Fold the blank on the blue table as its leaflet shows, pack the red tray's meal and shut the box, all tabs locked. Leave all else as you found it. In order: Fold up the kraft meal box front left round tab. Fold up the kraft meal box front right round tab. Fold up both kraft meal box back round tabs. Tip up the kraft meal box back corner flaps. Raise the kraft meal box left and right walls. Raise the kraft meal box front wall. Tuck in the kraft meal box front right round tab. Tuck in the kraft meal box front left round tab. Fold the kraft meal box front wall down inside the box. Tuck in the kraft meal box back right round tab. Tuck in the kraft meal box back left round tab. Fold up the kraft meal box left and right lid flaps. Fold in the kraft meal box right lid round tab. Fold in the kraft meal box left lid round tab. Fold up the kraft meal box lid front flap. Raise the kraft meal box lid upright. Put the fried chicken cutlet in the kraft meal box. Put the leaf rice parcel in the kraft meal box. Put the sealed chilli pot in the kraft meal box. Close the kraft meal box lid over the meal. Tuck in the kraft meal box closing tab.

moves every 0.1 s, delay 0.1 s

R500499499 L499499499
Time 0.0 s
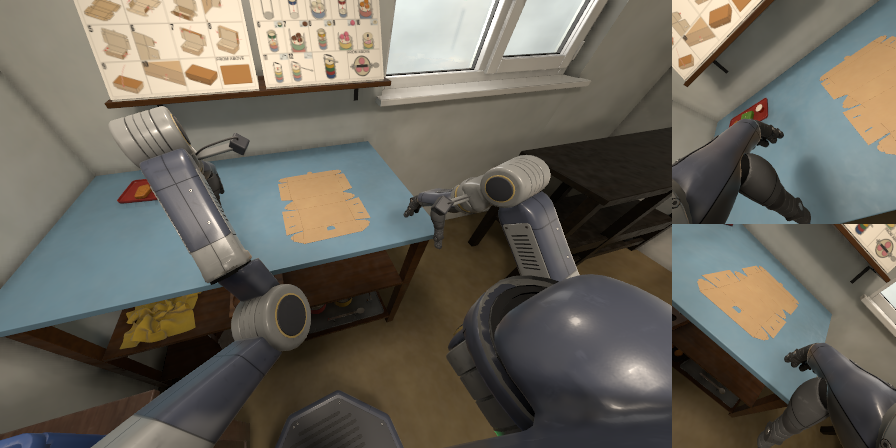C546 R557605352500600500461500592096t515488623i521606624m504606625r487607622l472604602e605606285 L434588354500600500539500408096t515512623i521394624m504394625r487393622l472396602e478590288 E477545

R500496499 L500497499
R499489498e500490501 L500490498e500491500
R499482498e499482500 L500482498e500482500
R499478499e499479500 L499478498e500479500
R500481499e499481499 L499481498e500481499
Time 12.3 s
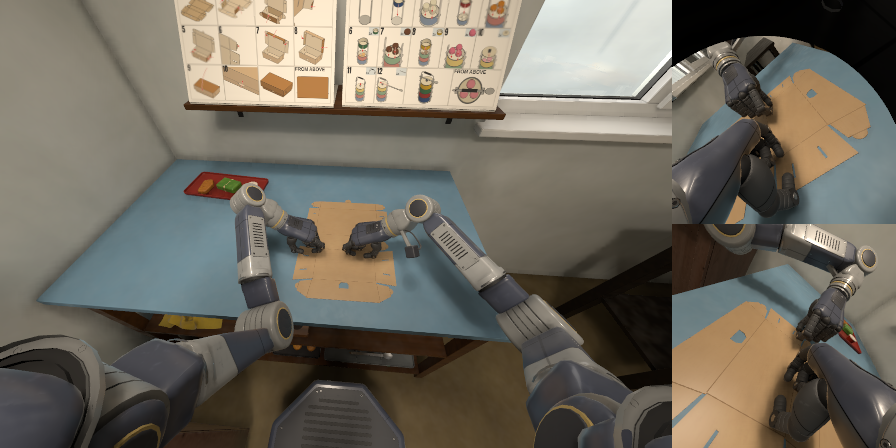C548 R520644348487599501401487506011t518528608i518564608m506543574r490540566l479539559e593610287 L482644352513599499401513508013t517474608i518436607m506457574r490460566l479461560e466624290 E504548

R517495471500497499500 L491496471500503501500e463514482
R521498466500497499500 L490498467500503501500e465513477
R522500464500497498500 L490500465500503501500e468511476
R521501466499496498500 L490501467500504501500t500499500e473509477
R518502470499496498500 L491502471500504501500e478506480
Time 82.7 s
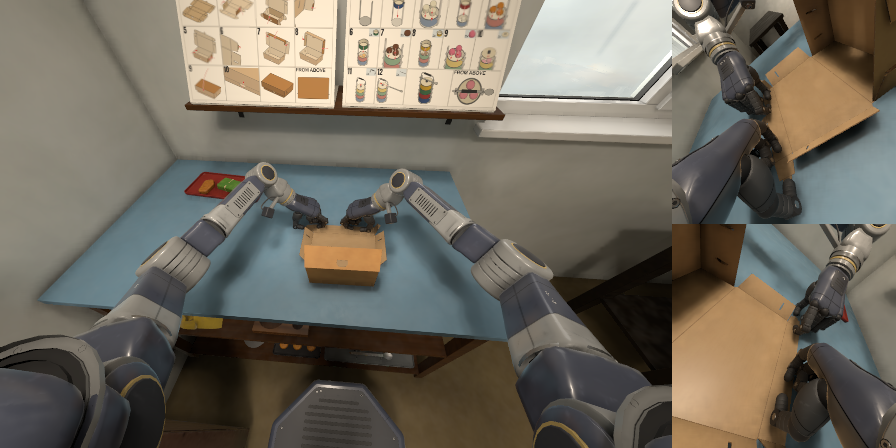C548 R520647377498600500402498520009t517530606i518564607m506543574r490540566l479539559e582593307 L482647379505600500400505499025t517482607i516427608m506456574r490460566l478461560e425597311 E504548

L506497500500500496500
L505495500t499495499
Rt500499502i499502502 L505495500
Ri499502503 L506495500500500499500t499494499
Rt500499503 L507495500t499495499
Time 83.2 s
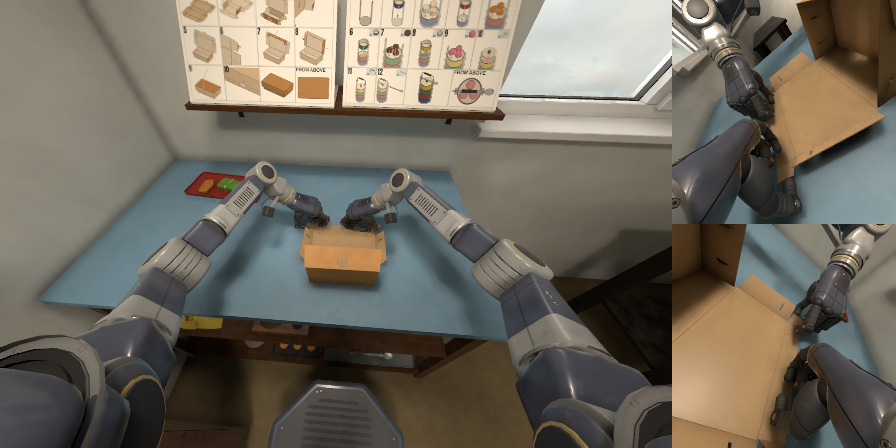C548 R520647377498600500402498520009t517530606i518564607m506543574r490540566l479539559e582593307 L483645379508600500400508499024t517480607i516427608m506456574r490460566l478461560e425598311 E504548

Rt500498503 L507495499
L506495500t499501500i500503500
L506497505t499500500i501503499m500500499
Ri499503502 L506499508t500496499i501507498m500500497r500500497l501499498
L508500505500500499500t502489497i502511496
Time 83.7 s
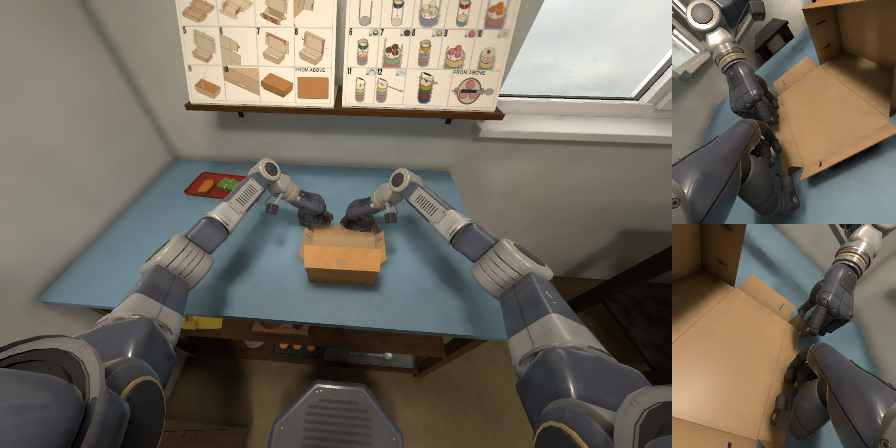C548 R520647377498600500402498520009t517530606i518564608m506543574r490540566l479539559e582593307 L487643380509600500400509499019t516477606i517429608m506456574r490460566l478461560e427597313 E504548

Rt501498502 L509501500500500498500t502488497i502511496m500500497r500500497l501499497
L507502498500500497500t502487496i502511495m500500497r500500497l501500498
L504503499500500496500t501490497i501508497m500500497r500500497l500500498
L501501499t501494499i501505500m500500497r500500497l500500498
Ri499504503 L498497498t499510504i498492505m500500502r500500502l500501503
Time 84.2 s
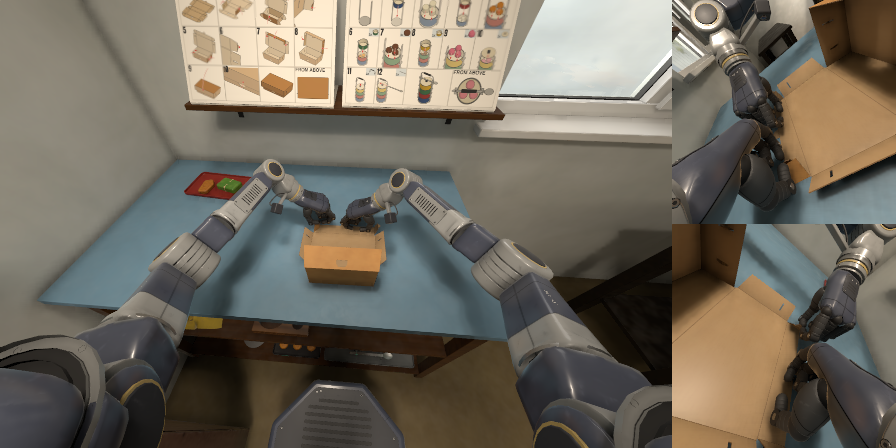C548 R520647377498600500402498520009t517530606i518564607m506543574r490540566l479539559e582593307 L490644381513599500401513499000t518461602i519444602m506456569r491460562l479460556e430597313 E504548

Rt501497503 L492494499500500502500t499513505i498490506r500500503l500501504e494494501
L488492499500500504500t499511504e492491502
L486487499500500504500t500504502m500500502r500500502
L486484498500500504500m500500502r500500502
L492488498500500503500t500499500m500500503
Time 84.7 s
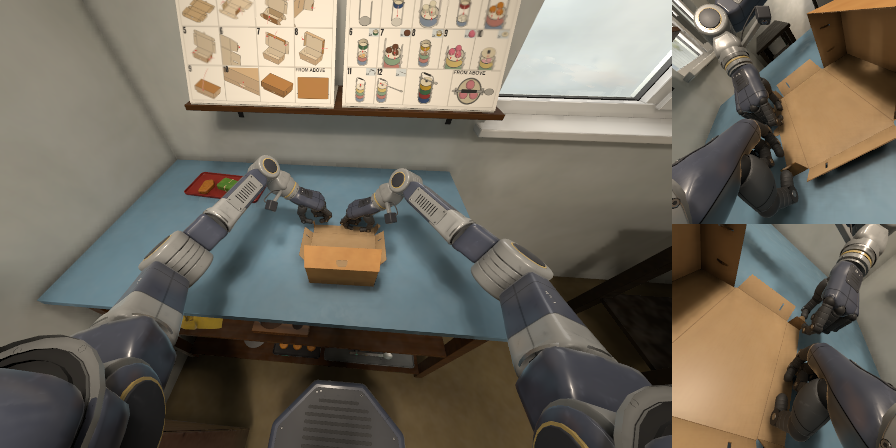C548 R520647377498600500402498520009t517530606i518564608m506543574r490540566l479539559e582593307 L486640380509600500400509499010t517471607i518435608m506456571r491460564l479461559e426595313 E504548

Ri498505503 L497496499
hold
hold
Rt501496502
hold
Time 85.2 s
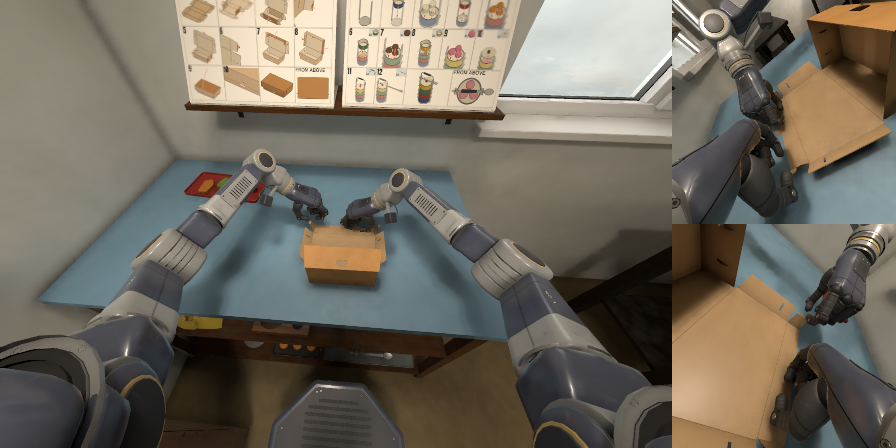C548 R520647377498600500402498520009t518530606i518564608m506543574r490540566l479539559e582593307 L483637380507600500400507499010t517471607i518435608m506457574r491460565l479461559e424594313 E504548

L501501500
R501507498 L501501501
Ri498506503
hold
hold
R501504498500501499500t500496503 L498497493500501500500
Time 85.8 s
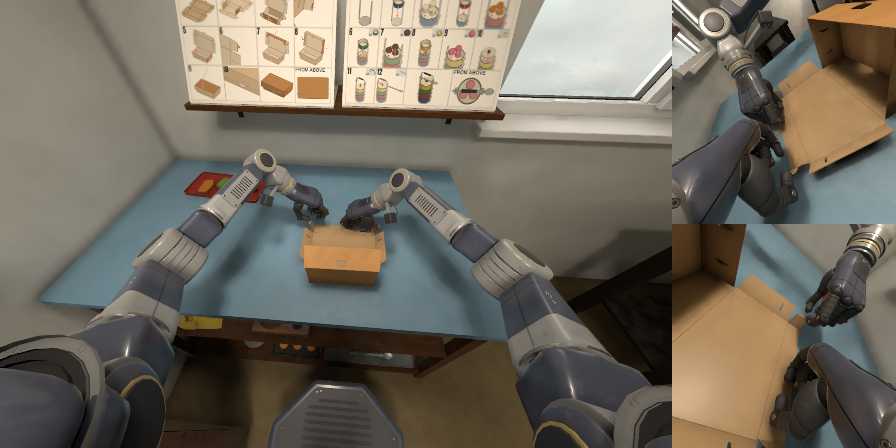C548 R519647377498600500402498520010t518529606i518564607m506543574r490540566l479539559e582593306 L483637380507600500400507499010t517471607i518435608m506457574r491460565l479461559e425594313 E504548

R502500498500502499500 L497494486
R502493498500503498500i498506503 L496491478500501501500
R503485498501503498500 L498489472500501501500
R504477499501502498500t500502499i500499500 L510488468500501501500e487506489
R508473500501502498500t499498498i500500497 L525489466e495504495
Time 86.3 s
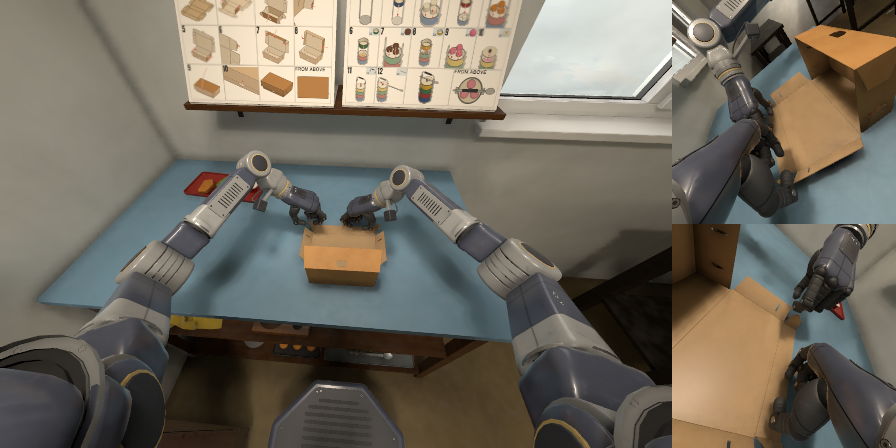C548 R521643376501600501403501524016t517526609i516570611m506543574r490540566l479539559e584592305 L483633369506600500400506501010t517471607i518435608m506457574r491460565l479461559e418597307 E504548

R517478503501502499500 L539494474500502501500e508502503
R525486507500502499500i500501498 L547500484e520501511
R529497510500502499500t500499499 L549508489499501501500e525501513
R527506510500502498500 L545515490
R519514506500503498500 L530523493500501500500
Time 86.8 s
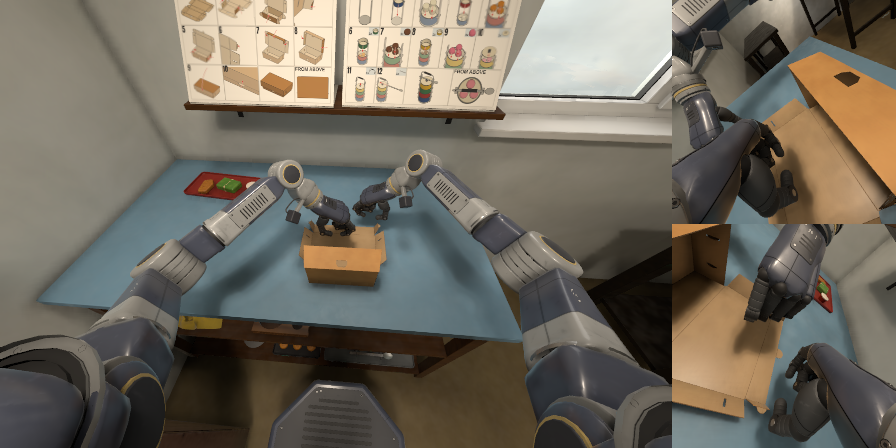C548 R532636380504600502404503528018t517524607i517570608m506543574r490540566l479539559e588587305 L505633359503600500400503503010t517471607i518435608m506457574r491460565l479461559e423598309 E504548

R509519502501502498500 L515530496501502500500
R503519500501502498500e498505499 L505528498501502501500
R500515499501502498500e498502500 L501523499
R500510499501503498500 L500515499
R499505499 L500507499500501500500
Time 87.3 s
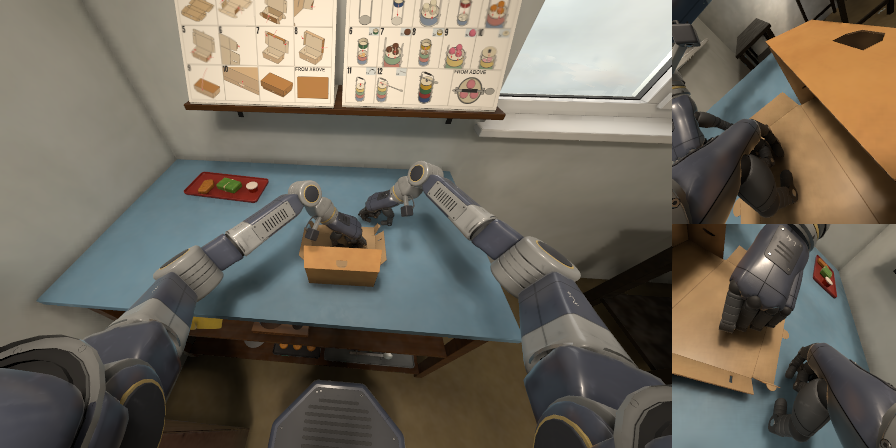C548 R536645382507600502405506532018t517524606i517570608m506543574r490540566l479539559e588590304 L512647357502600500400502506010t517470606i518435608m506457574r491460565l479461559e430603309 E504548

L499506499500501501500
hold
Lt500500501i500500501
R500500499
hold
R500503498 Lt500500502
R500505497
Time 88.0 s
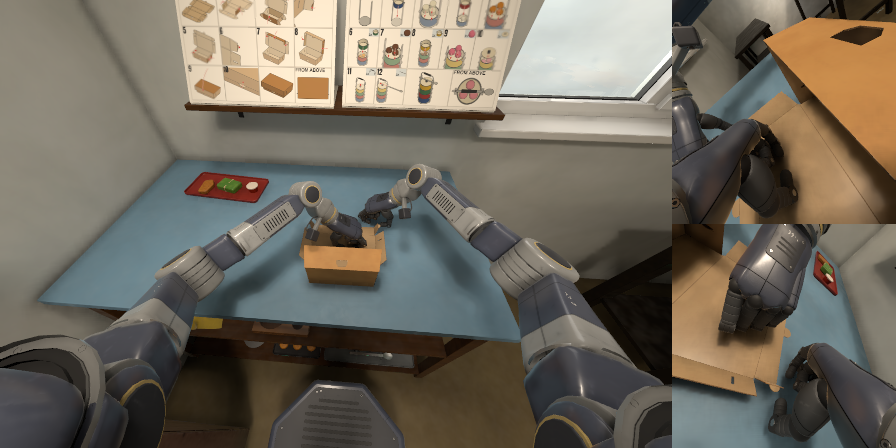C548 R536646382508600502406507533018t517524606i517570608m506543574r490540566l479539559e588590305 L512647358502600500400502506010t517471606i518435607m506457574r491460565l479461559e430603310 E504548

R500504496 Li499500502
R500501495
R500501494
R500501495
R500500497 Lt500500502
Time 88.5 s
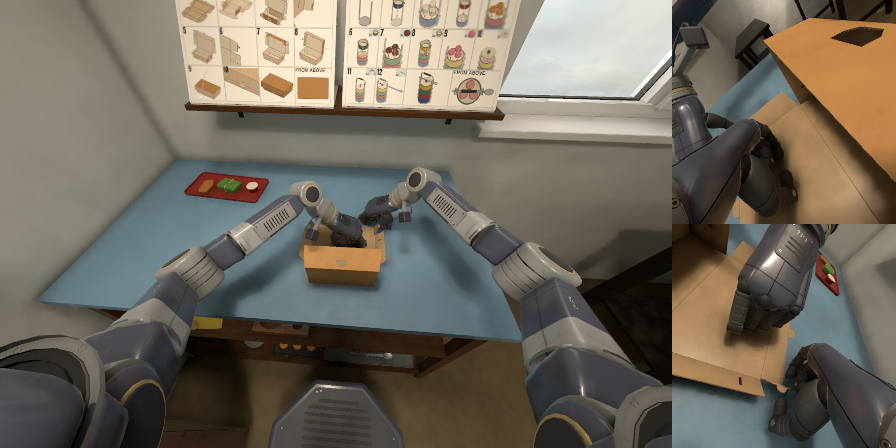C548 R536647380508600503406507533018t517524606i517569607m506543574r490540566l479539559e590592303 L512647358502600500400502506010t517471606i518436607m506457574r491460565l479461559e430603310 E504548

Ri500500501
R500498499
R500496499
R499494498
R499492497
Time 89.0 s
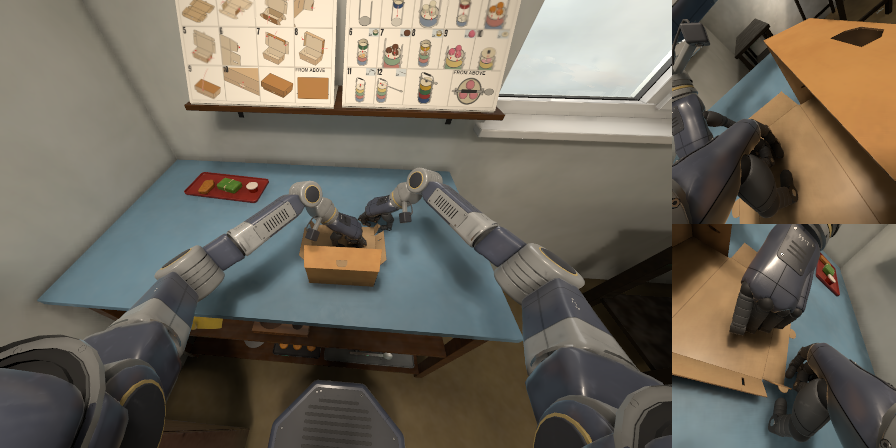C548 R536646379508600502406507533018t517524606i517570608m506543574r490540566l479539559e590592303 L512647358502600500400502506010t517471606i518436607m506457574r491460565l479461559e430603310 E504548

R499491496
R499491494 Li499499502
R499490491i500499499
R499491490500499500500t501503500i501496499
R500497497501496501500t500503499i501496498
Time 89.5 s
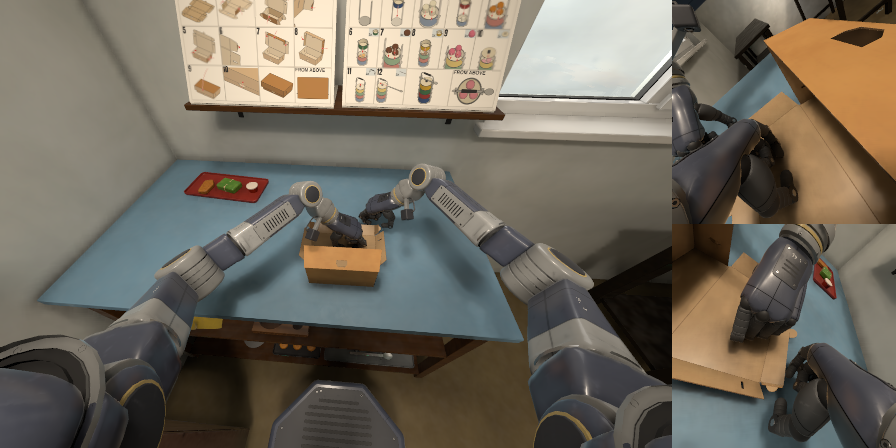C548 R536642377508600503406506534018t517524606i517571608m506543574r490540566l479539559e593591302 L512647358502600500400502506010t517471606i518436608m506457574r491460565l479461559e430603310 E504548

R501504505503492502500t500507498i501492497m500500497r500500498l500500498
R502505510505491503500t501510497i502490496r500500497 Lt501501502
R503506511505490504500t501507498i501493498m500500497l501500497
R504511509505487504500t500497502i499502502m500500503r500500502l500500502
R506515505504485504500t500498502i500500502m500500502r500500501l500500501
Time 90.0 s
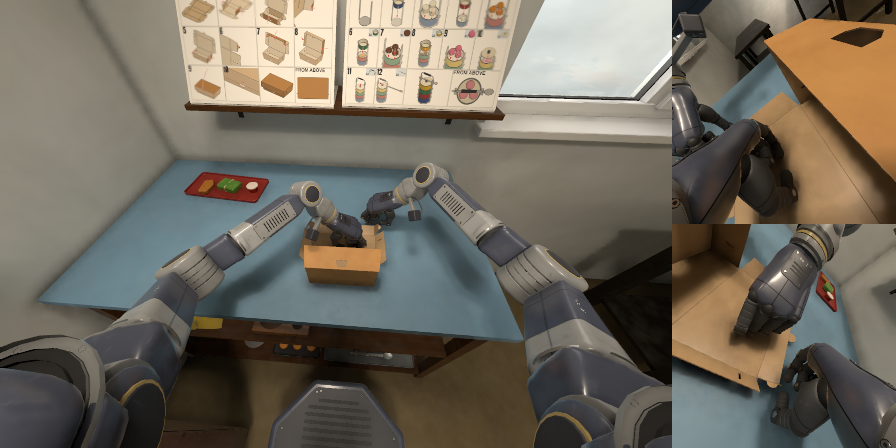C548 R536642380502599510402500521003t518534604i519560604m506543571r490540563l479539557e591592303 L512647358502600500400502506010t517471607i518436608m506457574r491460565l479461559e430603310 E504548

R504510500503488503500t500496503i499504503m500500502r500500502l500500502
R502503495502493503500t500499501m500500501r500500501l500500501
R500497492501498505500t500498500
R500493490500502507500e511506491 Li499498502
R500493488500507505500i500501500e517508486
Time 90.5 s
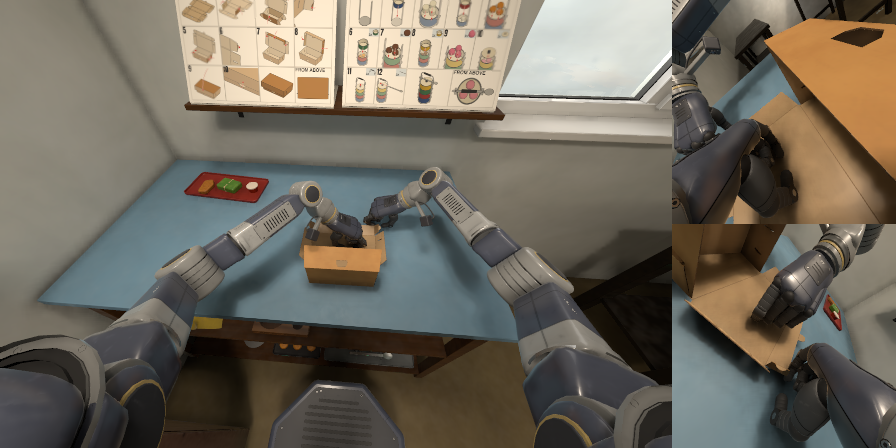C548 R538646380492599515400492504009t518530606i518564608m506543574r490540566l479539559e589595302 L512647358502600500400502507010t518471607i518436608m506457574r491460565l479461559e430603310 E504548

R499494487500510503500
R499497490500507502500
hold
hold
hold
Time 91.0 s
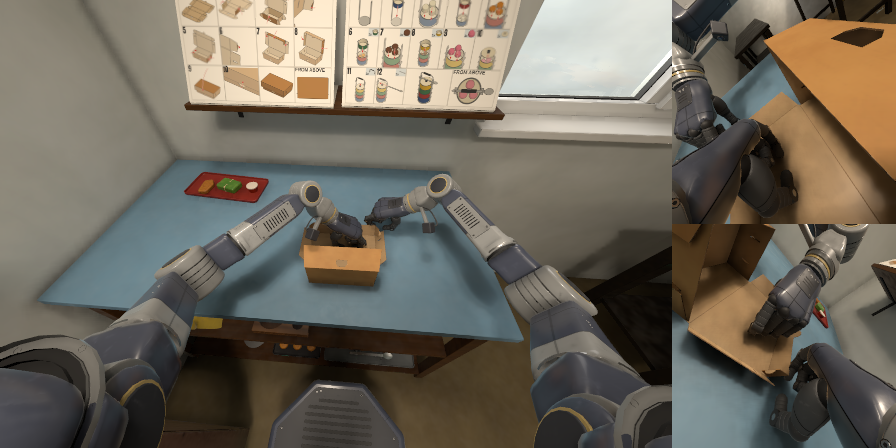C548 R538643376488598516402486515010t518529606i517565608m506543574r490540566l479539559e596599296 L512647358502600500400502506010t518471607i518436608m506457574r491460565l479461559e430603310 E504548

R502498494497507497500i500499499 Lt500501501
R505495489495513495500
R502495490497515496500
R497497493499516499500
R494499495500516500500e508502491 Li499497502
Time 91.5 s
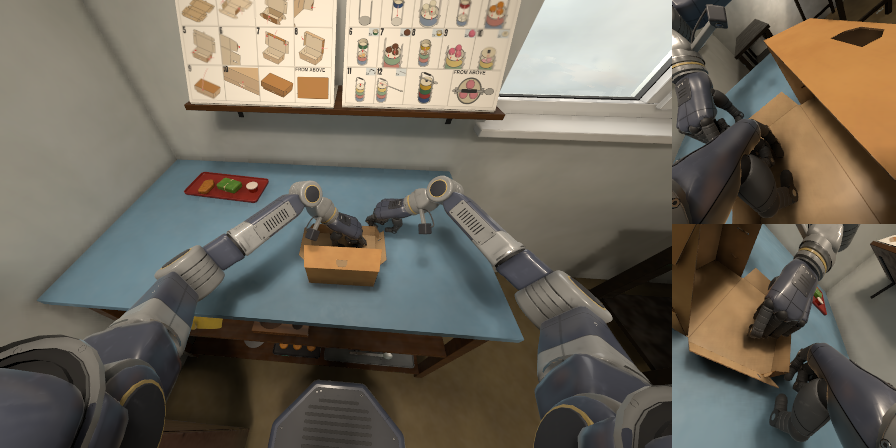C548 R539642373495599513405492531010t518529606i517565608m506543574r490540566l479539559e600598292 L512647358502600500400502506010t517471606i518436608m506457574r491460565l479461559e430603310 E504548

R494499496500516500500i500499500e507500493
R494499497500516500500e505501494
R494499497500515500500
R495499497500514500500
R495499497500513500500
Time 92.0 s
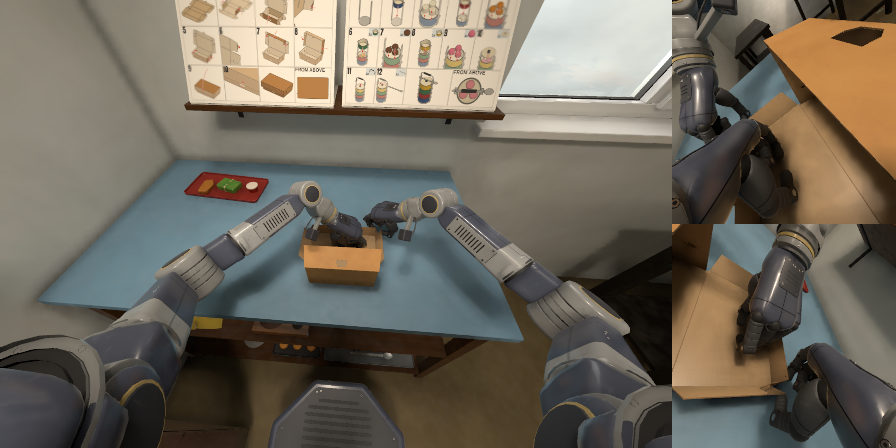C548 R536642371499599513419492558010t518529606i518564608m506543574r490540566l479539559e603600288 L512647358502600500400502506010t517471606i518436607m506457574r491460565l479461559e430603310 E504548

R495500497500512500500
R496500498500509500500
R496500499500505500500
R496500498 Lt501501502
R496500498
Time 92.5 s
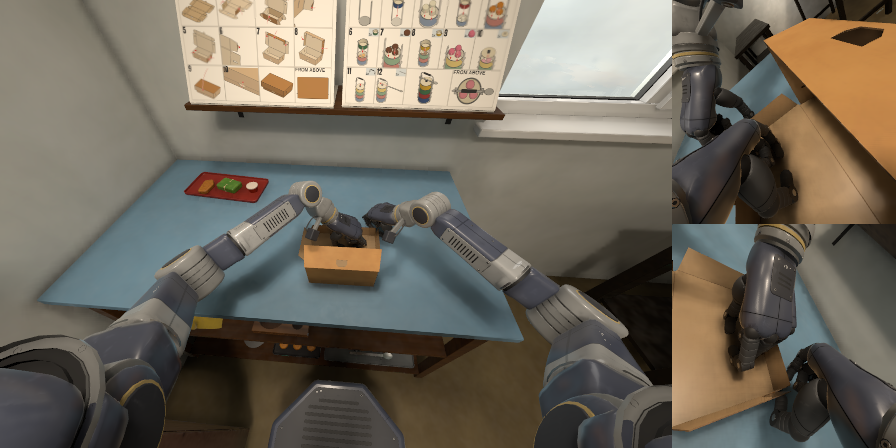C548 R534642371502599513432492572010t517529606i518564608m506543574r490540566l479539559e603601287 L512647358502600500400502506010t517471606i518436607m506457574r491460565l479461559e430603310 E504548

R496500499 Li499497503
R496500499
hold
Rt501501500
hold
Li499496503
R501500501 L499503499
R503500503t502501500 L499500498500499500500
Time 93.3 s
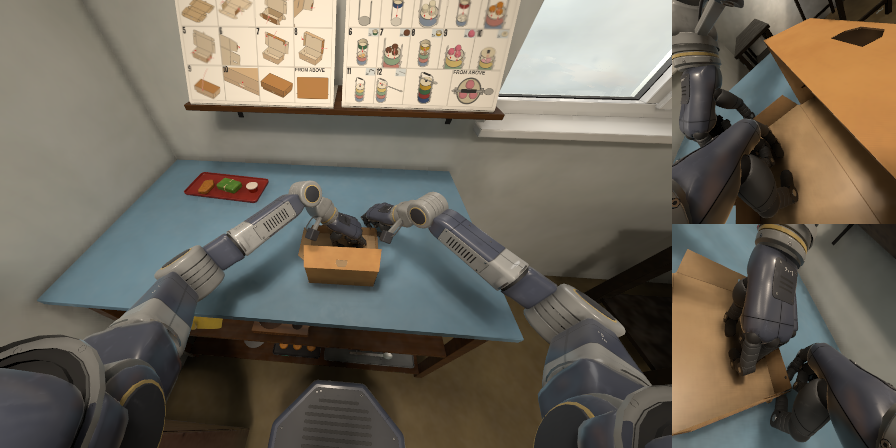C548 R533641370502599513432492573010t517529606i518565608m506543574r490540566l479539559e602601288 L512647358502600500400502506010t518471606i518436608m506457574r491460565l479461559e430603310 E504548

R503501503495500500500 L499494499500493501500
R502501501490500501500t500501500e496488513 L498487500499487502500t500501501
R501500500488500501500t499500500i500501500 L496479502500484502500t499500499i500500499
R500500499488500500500 L492475503500483502500i500503498e487490501
R500501499488500501500 L484478505499483502500i501503498e484490500
